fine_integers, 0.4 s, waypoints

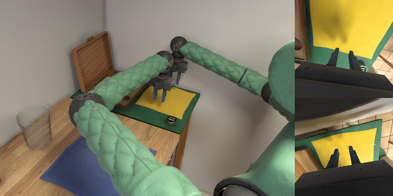R 851 -479 976, 0 1 -100, -90 -44 0, 31. L 779 -309 969, 0 1 -100, -89 -45 0, 31. Base. Camera 15 464 1719, 61 -55 -57, -64 -77 6
85078,-47933,97624,-26656,16570,115,3100,77880,-30929,96947,-26690,16469,84,3100,0,0,0

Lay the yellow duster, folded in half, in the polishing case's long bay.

85437,-47885,94642,-26411,17060,29,3100,77787,-31094,94604,-26384,17029,36,3100,13,-21,-4
